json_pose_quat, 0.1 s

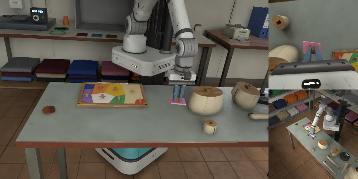R 301 509 839, -3 -2 -100, 77 -63 -1, 12. Base. Camera 1059 948 1294, -66 -60 -45, -70 71 7
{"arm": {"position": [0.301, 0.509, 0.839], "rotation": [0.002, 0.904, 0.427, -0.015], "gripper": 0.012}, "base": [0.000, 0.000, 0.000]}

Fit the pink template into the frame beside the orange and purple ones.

{"arm": {"position": [0.330, 0.454, 0.839], "rotation": [0.003, 0.852, 0.523, -0.019], "gripper": 0.000}}
